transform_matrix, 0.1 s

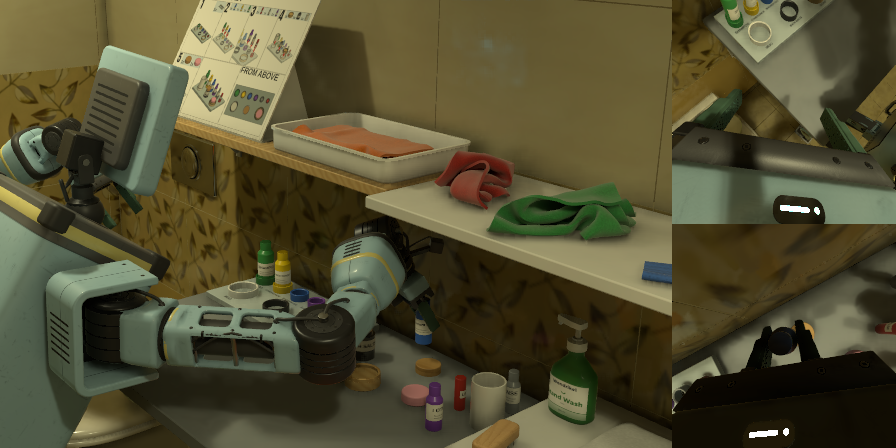R 661 -369 94, 49 -14 -86, -27 -96 0, 31. L 354 256 206, 35 -51 -79, -82 -58 0, 110. Base. Camera -514 -1551 832, 60 74 -31, 78 -63 0
right matrix: 0.831 -0.268 0.487 0.661 -0.229 -0.963 -0.140 -0.369 0.507 0.005 -0.862 0.094; gripper: 0.031
left matrix: 0.456 -0.816 0.354 0.354 -0.641 -0.577 -0.506 0.256 0.617 0.004 -0.787 0.206; gripper: 0.110
base: 0.000 0.000 0.000

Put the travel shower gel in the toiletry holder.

right matrix: 0.849 -0.175 0.498 0.660 -0.148 -0.985 -0.092 -0.320 0.507 0.005 -0.862 0.094; gripper: 0.025
left matrix: 0.456 -0.816 0.354 0.354 -0.640 -0.577 -0.506 0.257 0.618 0.004 -0.786 0.206
